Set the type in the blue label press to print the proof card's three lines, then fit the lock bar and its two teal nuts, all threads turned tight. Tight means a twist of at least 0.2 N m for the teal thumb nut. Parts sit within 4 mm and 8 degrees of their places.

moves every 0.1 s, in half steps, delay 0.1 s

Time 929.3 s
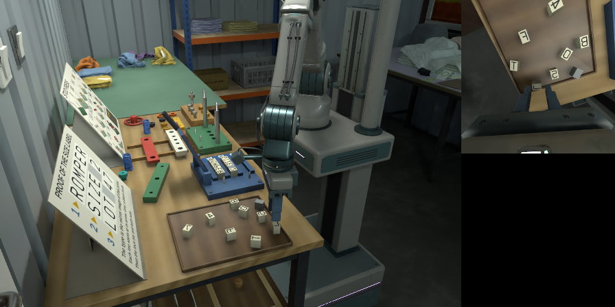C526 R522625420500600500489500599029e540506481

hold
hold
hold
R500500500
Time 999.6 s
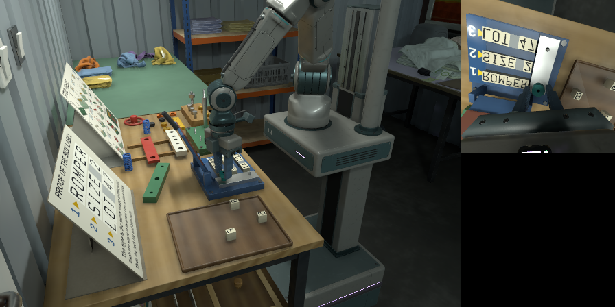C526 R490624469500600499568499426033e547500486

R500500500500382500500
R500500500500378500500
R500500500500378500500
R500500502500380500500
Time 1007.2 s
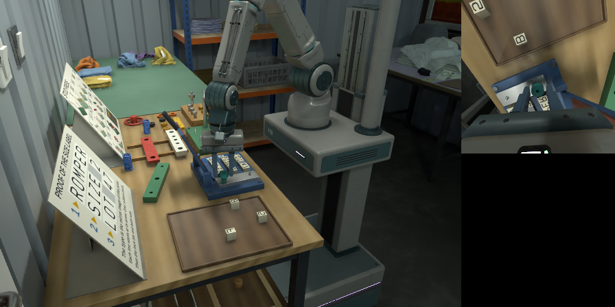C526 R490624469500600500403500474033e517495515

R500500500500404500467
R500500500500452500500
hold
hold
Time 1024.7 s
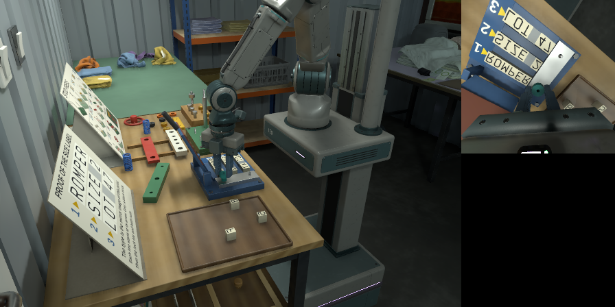C526 R491624469501600500586499450025e544498489

R498498502500504502508
R500500500500502500500
hold
hold
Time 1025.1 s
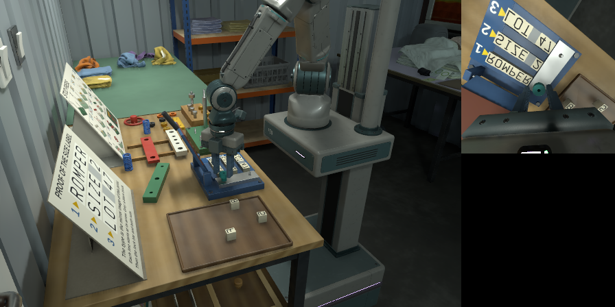C526 R490624469500600499586499448033e544498489

hold
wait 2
R500490502
R500482502
R500480504500498500500
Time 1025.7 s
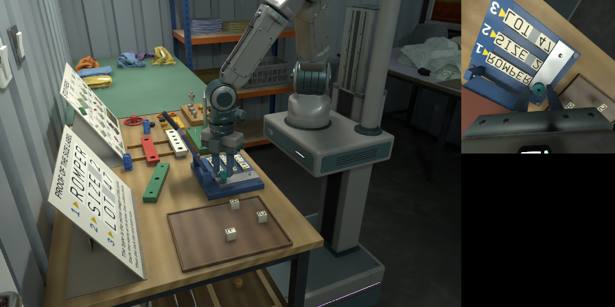C526 R490623469500600500586499448033e544498489

R496480508500492500503
R488476526498476502500
R478470548496458502500
R468466572496438504500
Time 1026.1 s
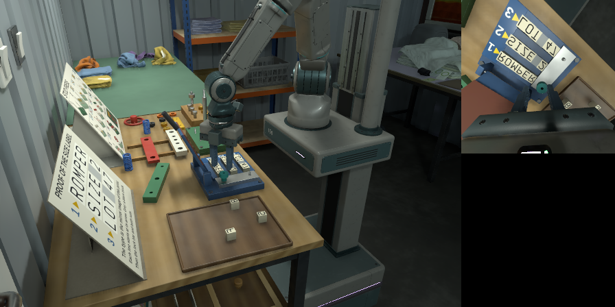C526 R489618473500600499591500459036e545495493

R460466588496424506500
R458468594496418508500
R454470594496416508500
R448474584498414510500
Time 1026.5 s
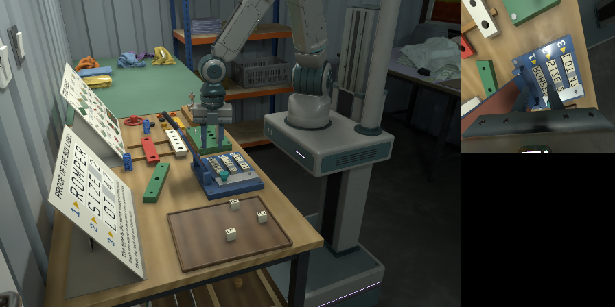C526 R481611491496600494599504511036e540488509

R438478572500412510500
R422486550500412510500
R408494530502414510500
R398502512502416512500e434528498
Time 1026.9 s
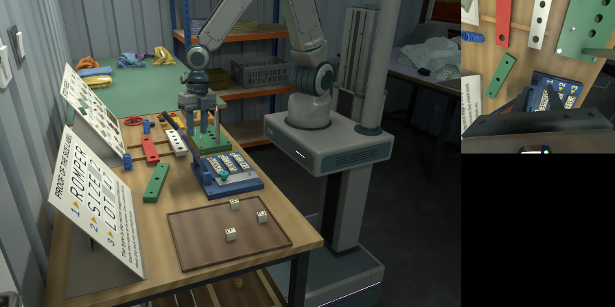C526 R464607504493599490568512573036e530487521

R396506500500420514500
R394512482494430516500
R392518466490442520500
R390524448486452524500
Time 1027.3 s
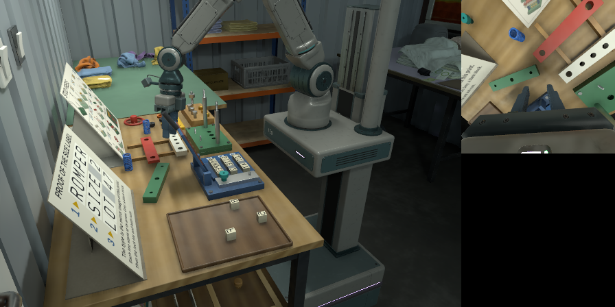C526 R445609503490598484527518595036e519493521

R390528438482458528500
R390530434484462526500
R392530436488464524500
R394528432494466522500
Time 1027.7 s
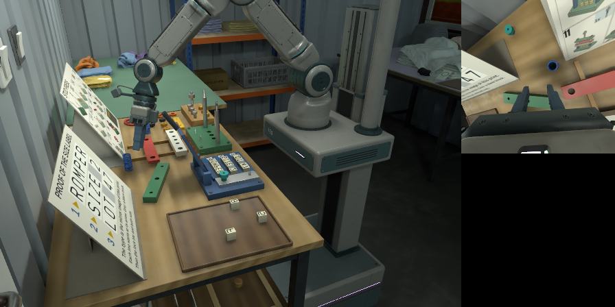C526 R419615489479593468490530595036e498507525

R396528432498468520500
R400530432502468518500
R404530436504464520500
R418524444506456524500
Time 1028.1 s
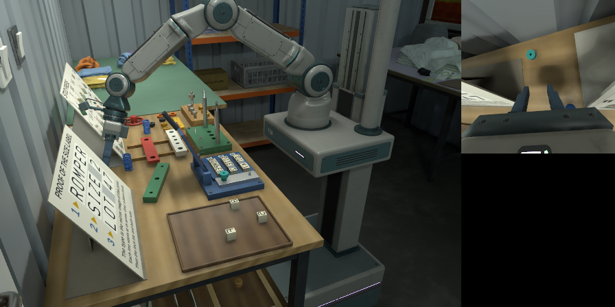C526 R400620478476590464467527590036e488520522

R434520454508446530500
R450516462510440534500
R462514470510440534500
R474510480506456526500
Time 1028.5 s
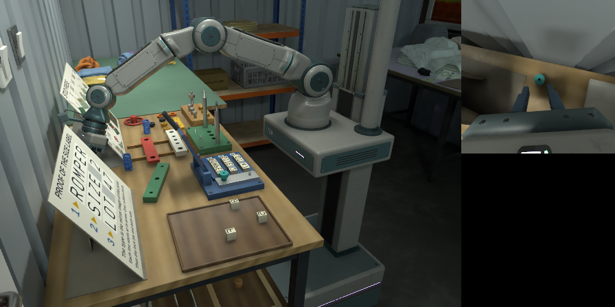C526 R387624469472587460431511571036e479536521

R484508488504472518500
hold
hold
R500500500500500500500
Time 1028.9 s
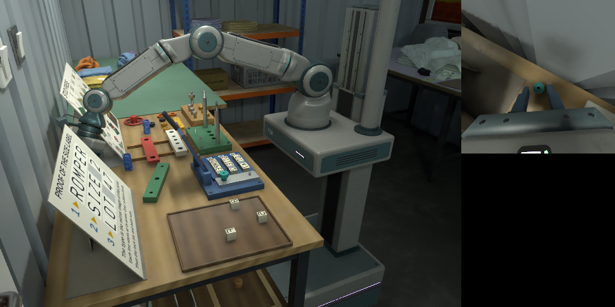C526 R384626467470585457419501558036e476541522

hold
hold
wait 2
R498504498
R494510494
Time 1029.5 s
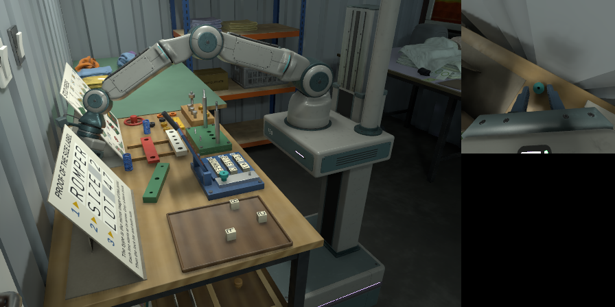C526 R384626467470585457418501558036e476541522

R494514494
R496514496
R500516500
R500520500
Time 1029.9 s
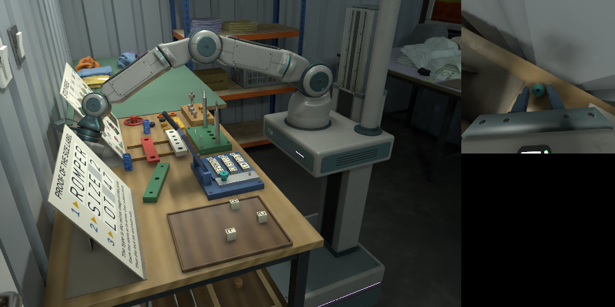C526 R383629466470585457418501558036e475544521

R500516500
R500508500500500502464
hold
hold
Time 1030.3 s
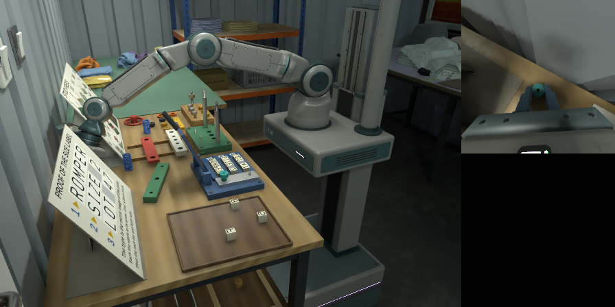C526 R383631466470585457418500558026e475545521

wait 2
R502494502500498500500
R506486504502494502500
R518476516506480510500
R534470526512464518500
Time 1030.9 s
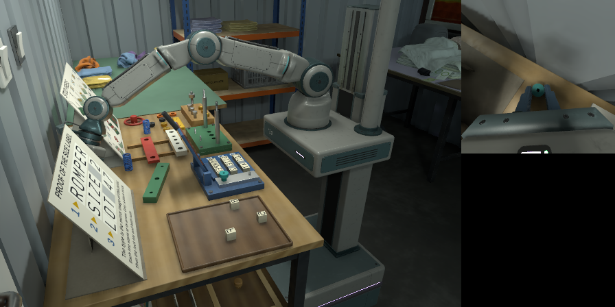C526 R384630467470585457417498555026e476542523

R560470536518450524500
R584470538520440528500e534410554
R602470540520438528500
R610472542518442524500
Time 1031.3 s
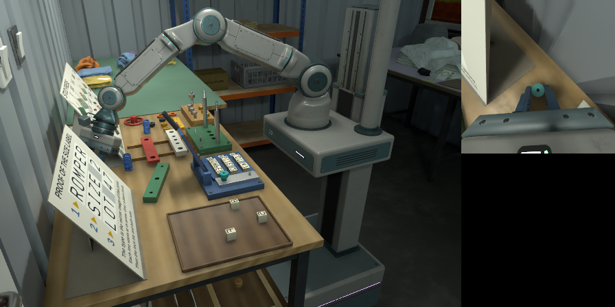C526 R395624473470585457406480526026e480529531

R614474546516454514500
R614476552512464506500
R612478556508474498500
R612480560504480494500
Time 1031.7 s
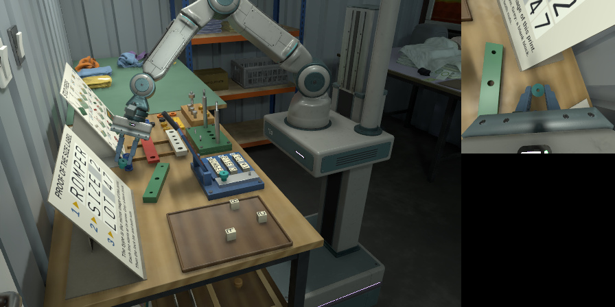C526 R421618484475587457407466487026e493509547

R610480560504484492500
R612480562504484490500
R610480562502484490500
R610482558502482490500
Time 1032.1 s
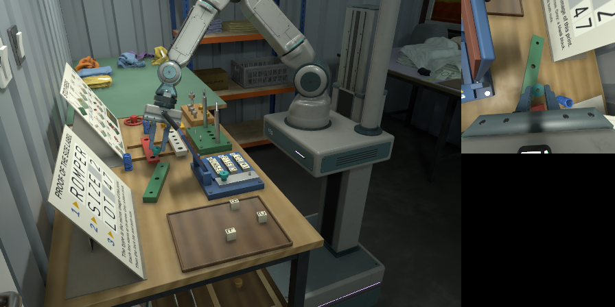C526 R442615494483589457408470476026e503501556

R612484548502482488500
R616488530502484482500e556468520
R618496502502486474500e536476500
R620504474500484468500e512488486
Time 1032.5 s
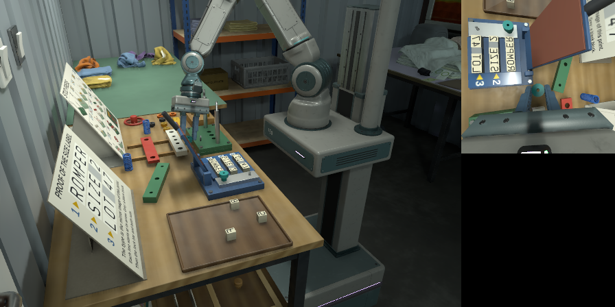C526 R468611504497590457409480463026e517493564

R616510450500482468500e492500480
R608512436498480472500
R600514424496478480500
R592516418496476488500
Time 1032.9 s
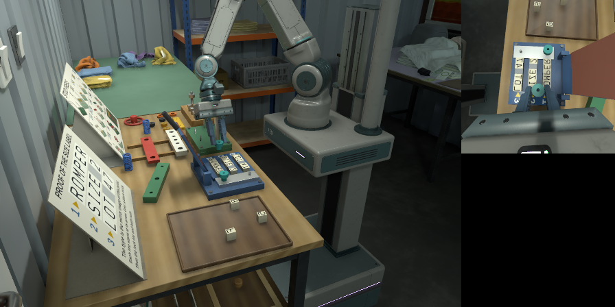C526 R489613495519589458412496453026e516493561

R582518422494478492500
R568520432494480494500
R544518456494486496500
R522512476
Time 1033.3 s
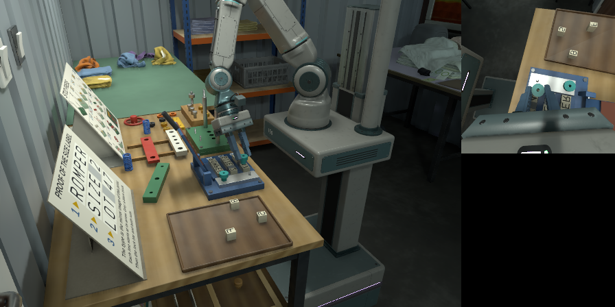C526 R507617480532586459421500439026e507497554

R508506492
R502502498500500500500
hold
hold
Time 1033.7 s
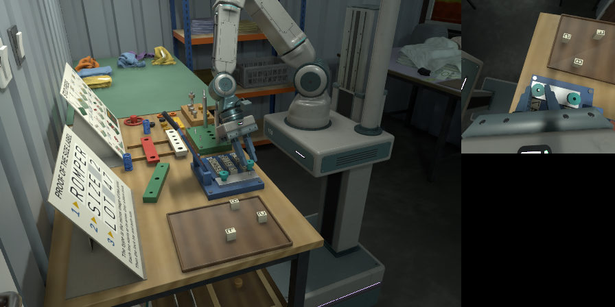C526 R509619476533585459423500437026e504499552

R500504500
R500510500
R500512498
R500510498
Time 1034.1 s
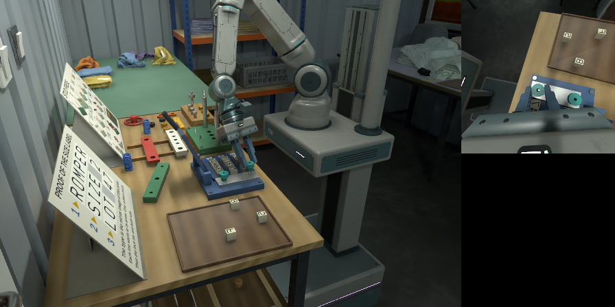C526 R510620476533585459423500437026e503500551

R500506500
R500506500
R500506500
R500508500
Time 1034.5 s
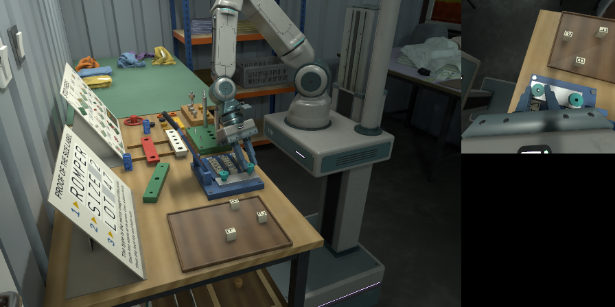C526 R510622476533585459422500437026e502501551

R500508500
R500508500
hold
hold
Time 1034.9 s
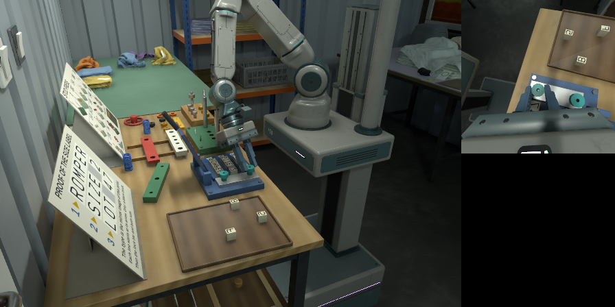C526 R510623476533585459423500437026e501502551

hold
R498500500500500500510
hold
R500500500
hold
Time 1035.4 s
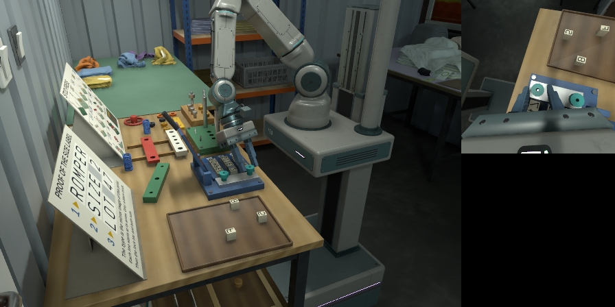C526 R509623476534585459423500437036e500502551

R500498500
R500486500500500502500
R500474500500494506500
R500460502500480516500
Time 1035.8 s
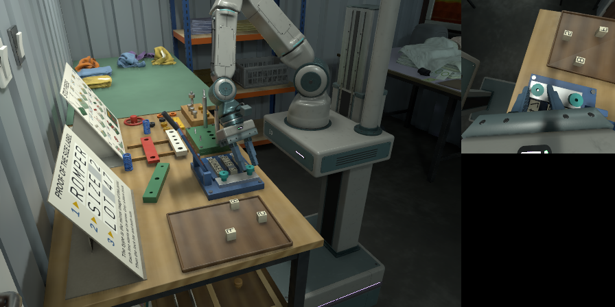C526 R509621476533585459423499437036e502501551

R498458502502464526500
R500470500502448536500
R500490498504438540500
R500500500508432538500
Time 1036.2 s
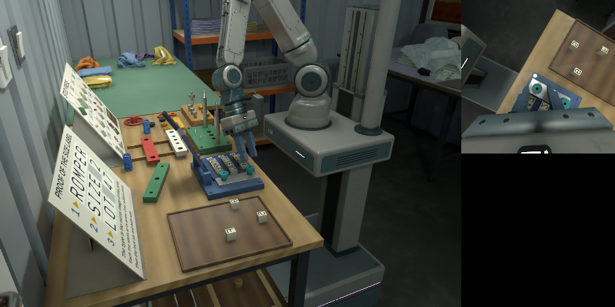C526 R509614476525592469446486417036e512493548

R500502500510430536500
R500502500512430534500
R500502500514430532500
R500508502516430528500
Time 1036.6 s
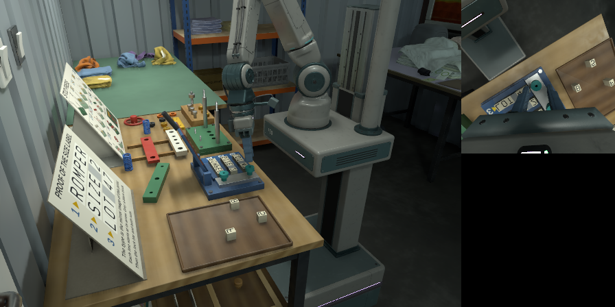C526 R509615476510599488504487401036e520489536

R498516502516436524500
R498522500512456516500
R500522500508474508500
hold
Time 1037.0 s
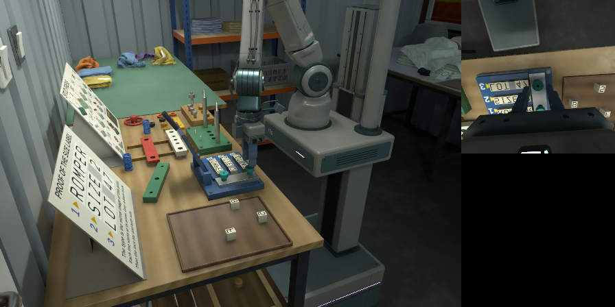C526 R509619476501600499538499408036e520490529

R500504500
R500500500500500500500
hold
hold
R500504502
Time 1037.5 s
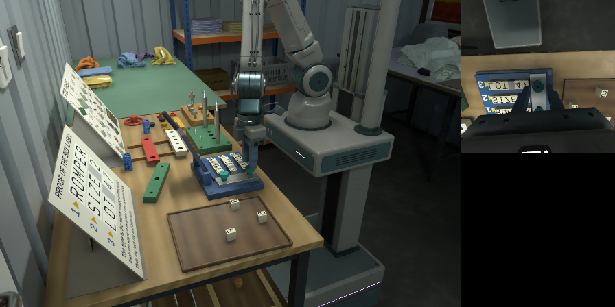C526 R509619476500600499540499408036e520490528

R500508502
R500514500
R500518500
R500516500
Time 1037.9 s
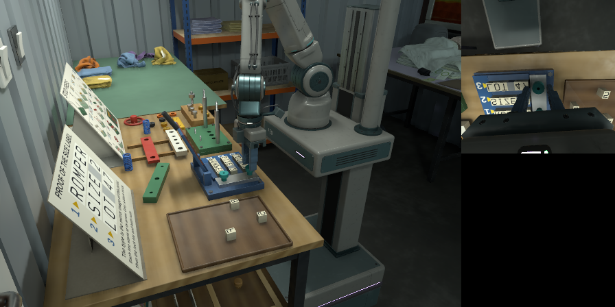C526 R509622476501600499539499408036e519491527

R500510500
hold
hold
hold
R500500500500500500464
